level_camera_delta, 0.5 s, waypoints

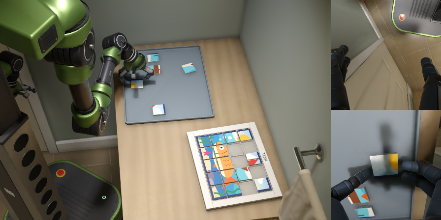R -128 1425 1255, 0 100 0, -100 0 -6, 51, tips 0 -34 132, 12 33 132, -12 33 132. L -616 1489 1191, 10 98 19, -45 21 -87, 126, tips 0 75 145, 12 -74 147, -12 -74 147. Base. Camera 2253, 0 79 61, 100 0 0

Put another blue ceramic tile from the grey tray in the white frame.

R500516501500499500501t500500500i500501500m500501500 L500500500 B500500500
